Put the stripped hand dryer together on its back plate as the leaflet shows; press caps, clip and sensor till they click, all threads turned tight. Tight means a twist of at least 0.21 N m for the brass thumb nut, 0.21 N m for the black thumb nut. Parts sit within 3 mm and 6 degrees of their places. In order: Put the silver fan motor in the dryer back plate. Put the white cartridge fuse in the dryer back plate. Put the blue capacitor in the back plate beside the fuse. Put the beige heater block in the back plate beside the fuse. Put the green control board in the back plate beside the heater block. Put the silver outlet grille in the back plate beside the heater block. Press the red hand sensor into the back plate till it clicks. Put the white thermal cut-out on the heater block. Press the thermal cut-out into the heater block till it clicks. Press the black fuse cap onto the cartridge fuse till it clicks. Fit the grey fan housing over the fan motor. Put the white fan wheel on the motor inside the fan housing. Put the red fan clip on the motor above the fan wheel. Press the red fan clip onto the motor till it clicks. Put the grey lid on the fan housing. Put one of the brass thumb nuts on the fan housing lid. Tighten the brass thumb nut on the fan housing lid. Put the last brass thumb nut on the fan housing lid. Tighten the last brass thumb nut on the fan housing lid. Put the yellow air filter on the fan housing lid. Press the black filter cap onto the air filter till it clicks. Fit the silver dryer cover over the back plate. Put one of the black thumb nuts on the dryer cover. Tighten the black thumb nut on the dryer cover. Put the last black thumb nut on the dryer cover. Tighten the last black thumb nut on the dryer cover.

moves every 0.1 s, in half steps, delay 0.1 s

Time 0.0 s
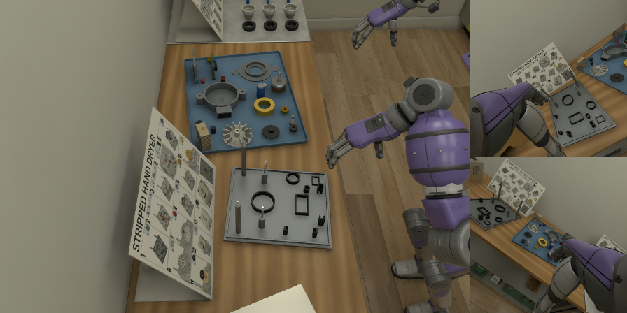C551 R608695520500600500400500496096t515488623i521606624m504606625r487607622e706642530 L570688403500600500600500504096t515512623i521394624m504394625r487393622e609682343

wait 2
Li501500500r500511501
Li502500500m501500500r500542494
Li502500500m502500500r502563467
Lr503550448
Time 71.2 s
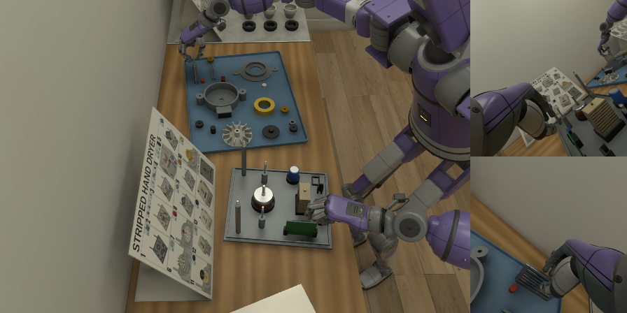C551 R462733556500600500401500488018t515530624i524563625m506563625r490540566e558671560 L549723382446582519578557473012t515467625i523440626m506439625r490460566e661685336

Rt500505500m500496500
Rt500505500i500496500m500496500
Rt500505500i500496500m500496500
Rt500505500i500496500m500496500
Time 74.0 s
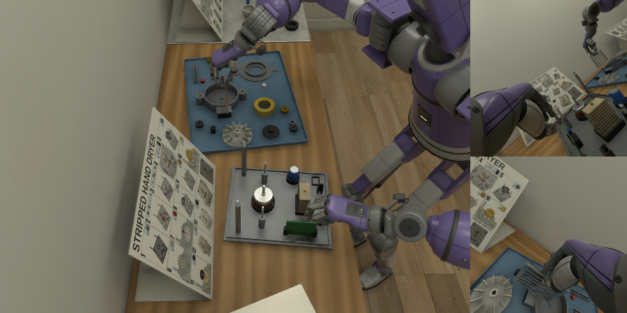C551 R493712495500600498400499497001t515540624i524555625m506556625r490543556e560668562 L549723382446582519578557473012t515467625i523440626m506439625r490460566e661685336

R578488380499504498500
R580486380499504498500
R581490385499506498500e422494407
R584490385e423492393
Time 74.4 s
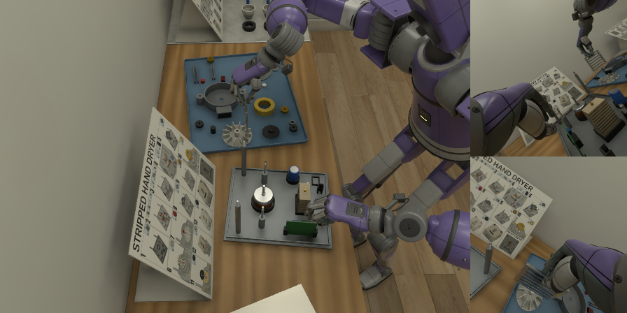C551 R509709471499600497400499500001t515540624i524555625m506556625r490543556e547668550 L549723382446582519578557473012t515467625i523440626m506439625r490460566e661685336

R587490383499504498500e425490375
R586494389499504498500e438480362
R591492386497504499500e452448346
R592494387497504499500e470422341
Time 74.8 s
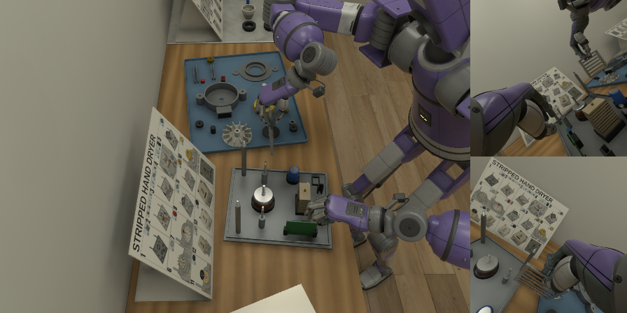C551 R527707447499600496400500503001t515540624i524555625m506556625r490543556e532665525 L549723382446582519578557473012t515467625i523440626m506439625r490460566e661685336

R591494390499506498500e493408339
R591494393499506498500e519402339
R590496391e545402339
R587504395500504500500e552436351
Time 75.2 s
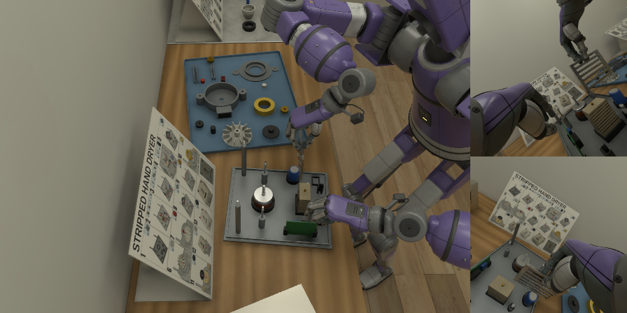C551 R546707425499600495400500507001t515540624i524555625m506556625r490543556e530648491 L549723382446582519578557473012t515467625i523440626m506439625r490460566e661685336

R573530413e544486375
R553562438497502499500
R527574468
R510562489
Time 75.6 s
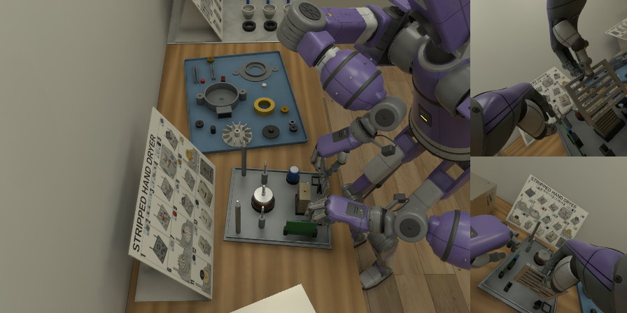C551 R559715409499600495400499510001t515540624i524555625m506556625r490543556e539642465 L549723382446582519578557473012t515467625i523440626m506439625r490460566e661685336

R500536500
hold
hold
hold
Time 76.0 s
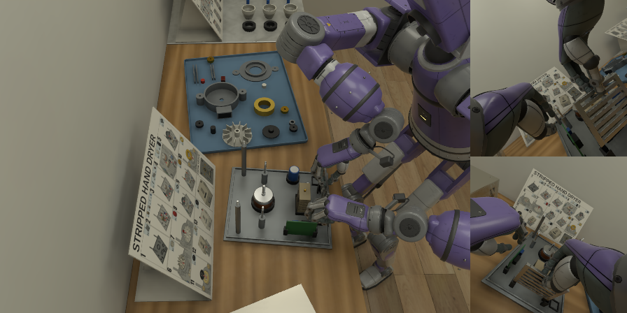C551 R559721408499600494400499509001t515540624i524555625m506556625r490543556e539648461 L549723382446582519578557473012t515467625i523440626m506439625r490460566e661685336

hold
R502504499504504502500
R502510499506508506500
R502512499
R500510500
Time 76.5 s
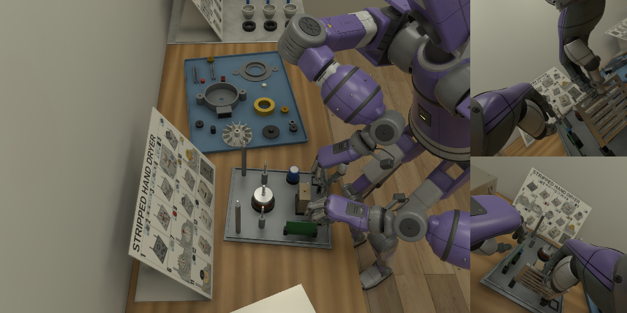C551 R560722408497600496401498512001t515540624i524555625m506556625r490543556e540649459 L549723382446582519578557473012t515467625i523440626m506439625r490460566e661685336

R499508503
R500504504
R502502503
R501500502502500499500
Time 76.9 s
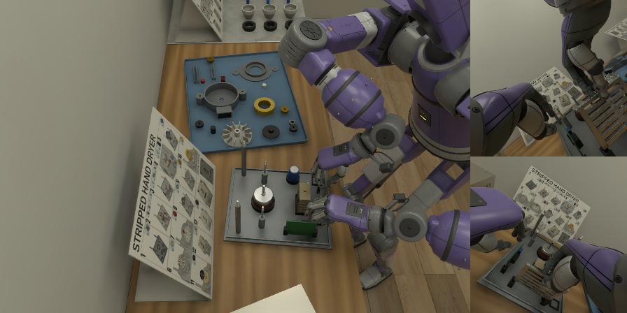C551 R559724409496600497401497513001t515540624i524555625m506556625r490543556e540650459 L549723382446582519578557473012t515467625i523440626m506439625r490460566e661685336

R500502500504500500500
R500502496507500500500
R500504493507500500500
R500504493506500498500t503516494m500491496
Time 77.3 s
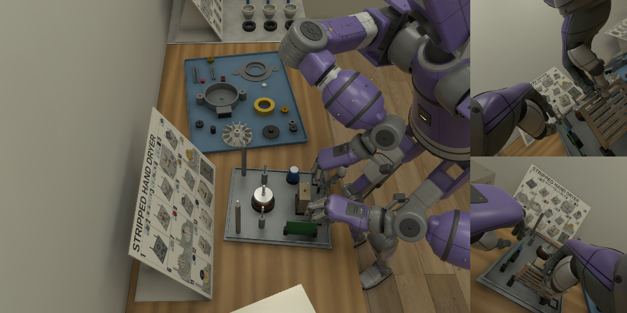C551 R560724409496600499401497513001t515540624i524555625m506556625r490543556e541650458 L549723382446582519578557473012t515467625i523440626m506439625r490460566e661685336

R500504496
hold
R499502498e499512498
hold
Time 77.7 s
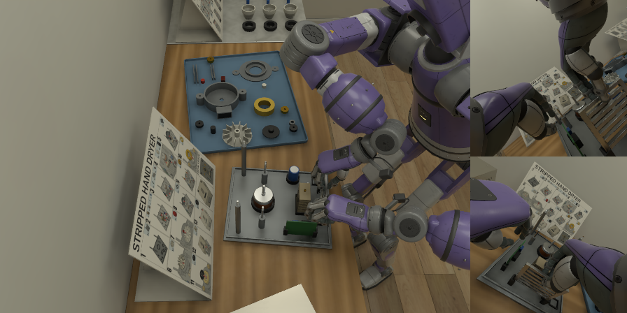C551 R560725408497600502401497513001t515539624i524555625m507556625r490543556e541651457 L549723382446582519578557473012t515467625i523440626m506439625r490460566e661685336

hold
R500498500
hold
hold
R500510500
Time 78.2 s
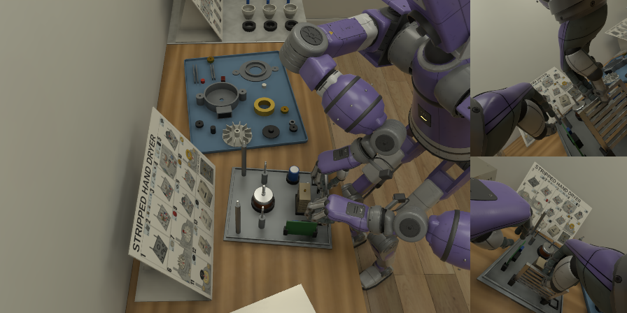C551 R560725408497600502401497513001t515539624i524555625m507556625r490543556e541652457 L549723382446582519578557473012t515467625i523440626m506439625r490460566e661685336

R500522500
R500528500
R500526500e496530498
R500522500e498532497
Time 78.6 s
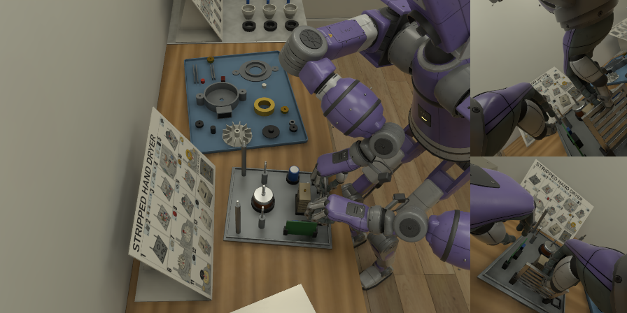C551 R560729408497600502401497513001t515539624i524555625m507556625r490543556e541654456 L549723382446582519578557473012t515467625i523440626m506439625r490460566e661685336

R500516500e496532500
R500508500
hold
hold
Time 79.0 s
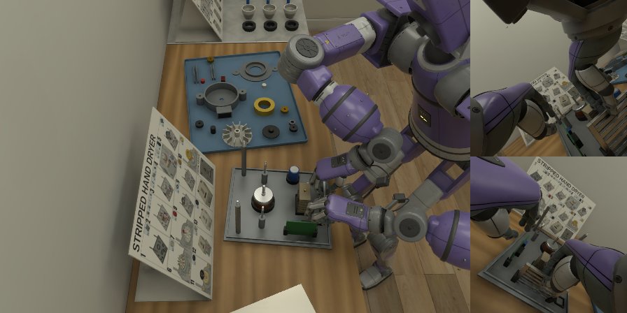C551 R559732408497600502401497513001t515539624i524555625m507556625r490543556e540660456 L549723382446582519578557473012t515467625i523440626m506439625r490460566e661685336

hold
Rt501508497i499496498m499496498
Rt499500500i500499500m500499500
Rt500499500i500501500m500501500
Rt500499500i500502500m500502500
Rt500499500i500502500m500503500
Rt500498500i500503500m500503500
Rt500495500i500505500m500504500r500499504
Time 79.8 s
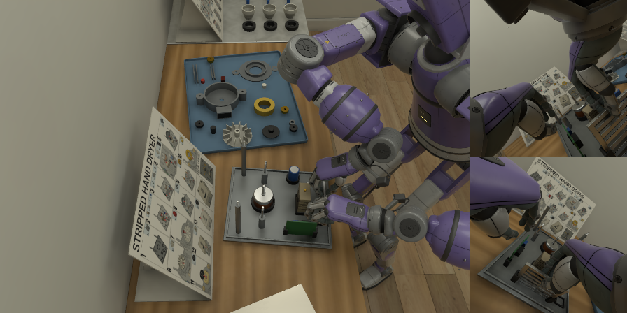C551 R560732408497600502401497513006t515537624i524557625m507558625r490543556e540660456 L549723382446582519578557473012t515467625i523440626m506439625r490460566e661685336

Rt500495500i500504500r500498506
Rr500497507
Rm500501500r500499505
Rr500500504
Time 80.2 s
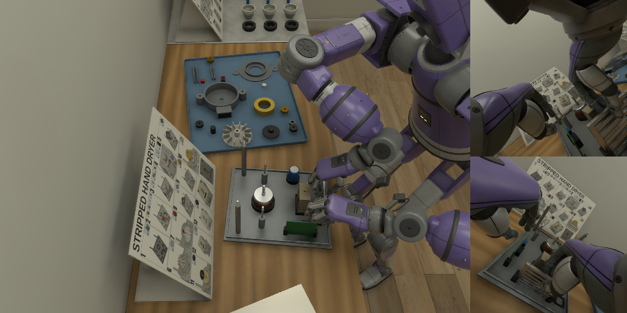C551 R560732408497600502401497513015t515532624i524562625m507562625r490541562e540660456 L549723382446582519578557473012t515467625i523440626m506439625r490460566e661685336

Le503514505
Le508526509
Le510536512
Le507534512
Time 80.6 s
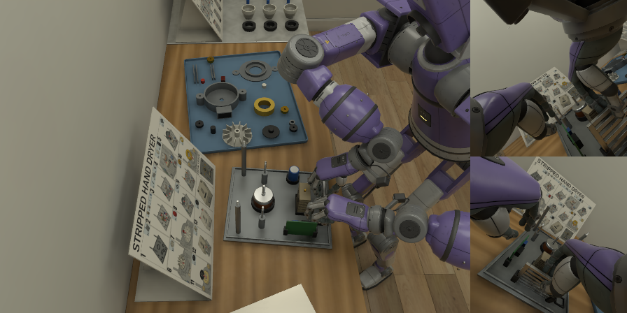C551 R560732408497600502401497513015t515532624i524562625m507562625r490541566e540660456 L549723383446582519578557473012t515467625i523440626m506439625r490460566e661688337

Le509536514
R500500500 Le508540516
Le508546521
Le506552525
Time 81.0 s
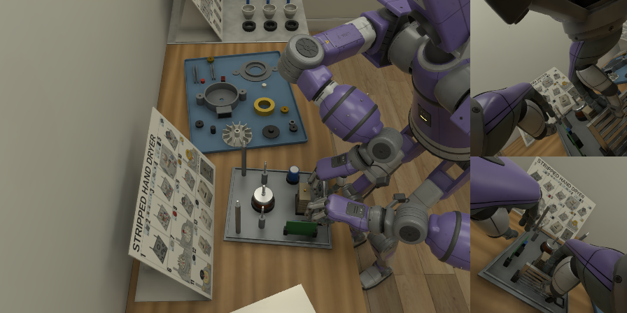C551 R560732408497600502401497513015t515532624i524562625m507562625r490541566e540660456 L549723382446582519577557473012t515467625i523440626m506439625r490460566e663695340

R500492500 L500498500498506501500e503540519
R500470500 L500490500500518500500e492494495
R497444502e503448508 L498476497500530500500e483466480
R489416509500498500500e502418525 L496466490499538498500
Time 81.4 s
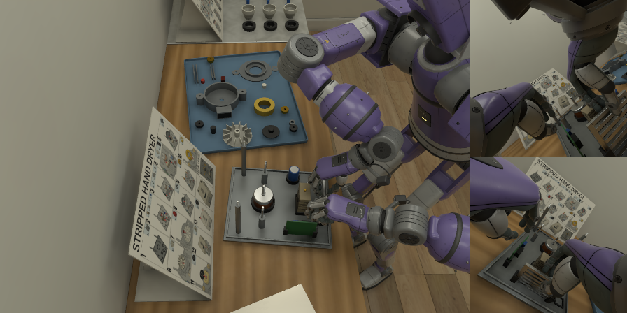C551 R560730408497600502401497513016t515532624i524562625m507562625r490541566e540659457 L549722383447582522576557469012t515467625i523440626m506439625r490460566e663701343

R476404525500494500500t500498500i500501500m500501500e498406549 L497464495500542500500
R451416553500486500500e476422596 L497464499501544502500
R426442578499478498500t500498500i500502500m500502500e465452631 L498468501501538502500
R409462591501476497500e461476659 L498480501500524500500
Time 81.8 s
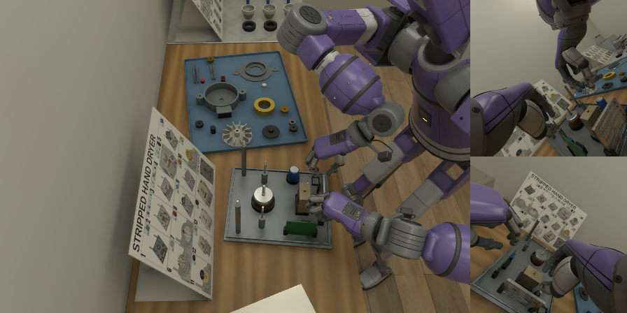C551 R554713413497600501400497508018t515530624i524563625m507563625r490541566e538642467 L549715382455582535565557449012t515467625i523440626m506439625r490460566e657700341

R404474594501476497500t500499500i500502500m500502500e472494672
R398488593500476500500t500499500e485512675
R395500585500476500500t500498500i500502500e500528661 L500500500
R390512581500478500500m500501500e513536648
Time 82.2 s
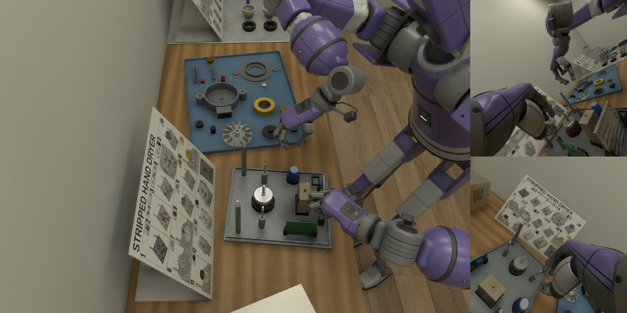C551 R535707431498600500400498490021t515529624i524565625m507565625r490541566e532640501 L549713382459582540559557443012t515467625i523440626m506439625r490460566e653701341

R389520575499480498500m500501500e522542628
R385530573500482500500e525548610
R386536567500482500500t500499500i500501500m500501500e525544584
R384540564500482500500e521538560
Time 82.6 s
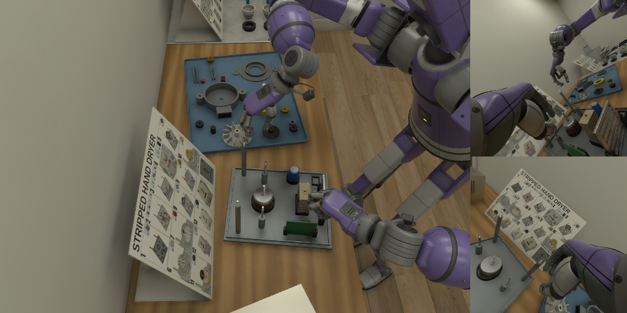C551 R512711447499600500403499476024t515528624i524566625m507566625r490541566e536648528 L549713382459582540559557443012t515467625i523440626m506439625r490460566e653701341

R383546562500484500500t500498500i500501500m500502500e517534546
R382548561500484500500e510528527
R387546557500484500500i500501500
R389546556500484500500
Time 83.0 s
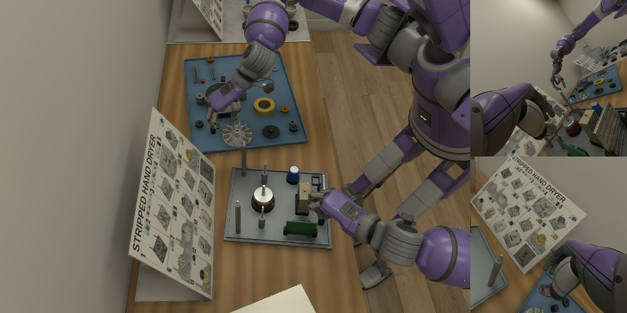C551 R489719460500600500407500464027t515526624i524567625m507568625r490541566e539655538 L549713382459582540559557443012t515467625i523440626m506439625r490460566e653701341

R402546550498486501500
R437546531498492501500
R468544513
R490530499
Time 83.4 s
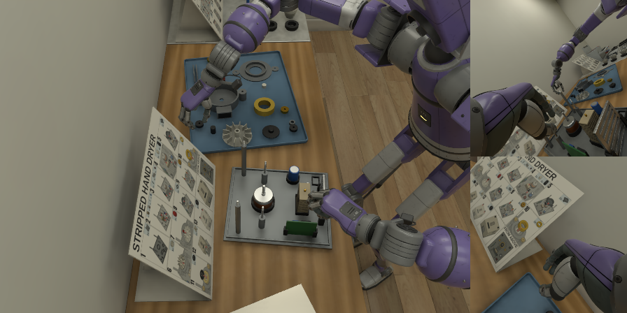C551 R470729470500600500410500456028t515526624i524568625m507568625r490541566e538660537 L549713382459582540559557443012t515467625i523440626m506439625r490460566e653701341

R498510497500500500500
R501500497
hold
B500500498
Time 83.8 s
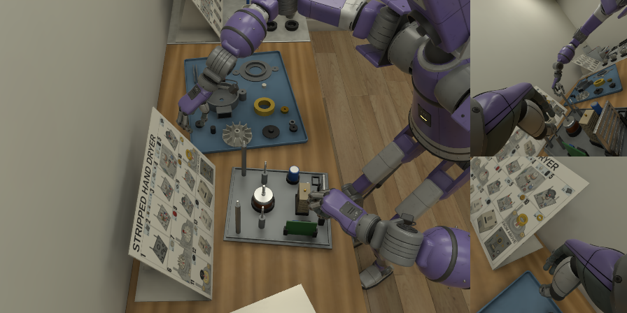C551 R469732470500600500411500455028t515526624i524568625m507568625r490541566e537662536 L549713382459582540559557443012t515467625i523440626m506439625r490460566e653701341

B500500490
R500500500 B500500476
B501500460
B501500445
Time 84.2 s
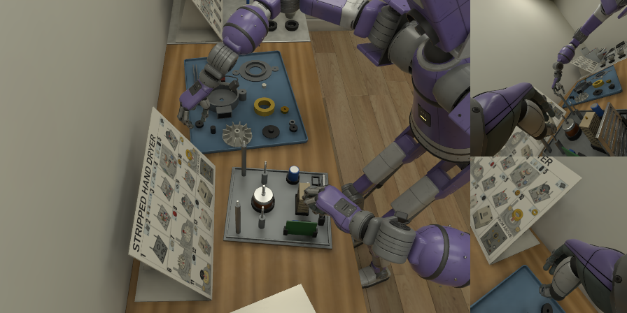C551 R469732477500600500409500459028t515526624i524568625m507568625r490541566e539662539 L546713386461582542556557440012t515467625i523440626m506439625r490460566e649701341

B501499435
B501499429
B501499426
B501500426
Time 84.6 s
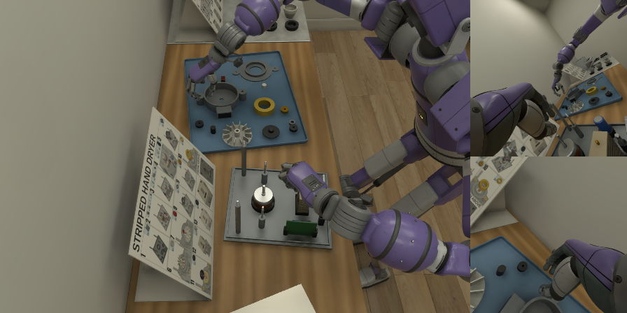C551 R474732510500600500403500477028t515526624i524568625m507568625r490541566e553662555 L533713406469582548544557431012t515467625i523440626m506439625r490460566e628701342

B501500434
B501500443
B501499454
B500499470
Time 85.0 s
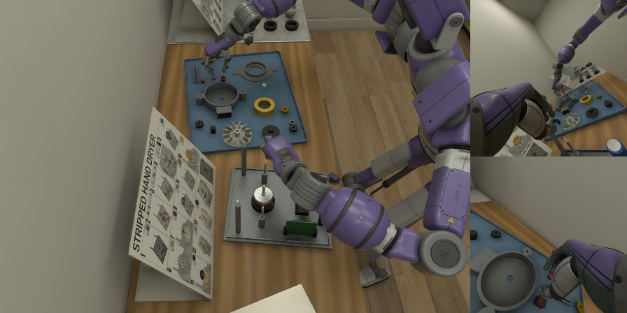C551 R485732540500600500400500495028t515526624i524568625m507568625r490541566e573662571 L524713427478582553531557424012t515467625i523440626m506439625r490460566e604701347

B500500487
hold
hold
hold
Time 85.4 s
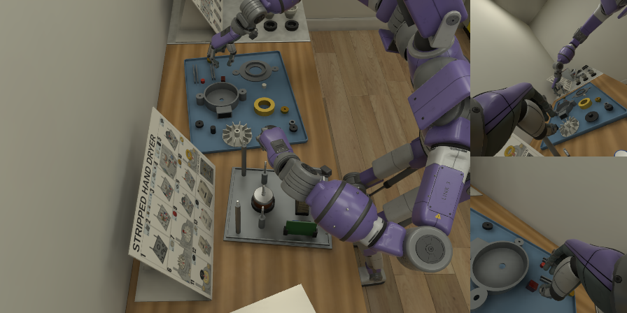C551 R488732545500600500400500499028t515526624i524568625m507568625r490541566e579662575 L523713431480582554528557423012t515467625i523440626m506439625r490460566e598701349

hold
hold
hold
R501508502
R504518502
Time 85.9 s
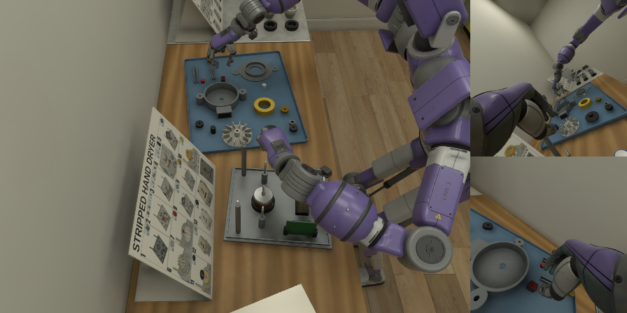C551 R488732545500600500400500499028t515526624i524568625m507568625r490541566e579662575 L522713431480582554528557423012t515467625i523440626m506439625r490460566e598701349

R504526502
R501524502
R500514500
R500506500
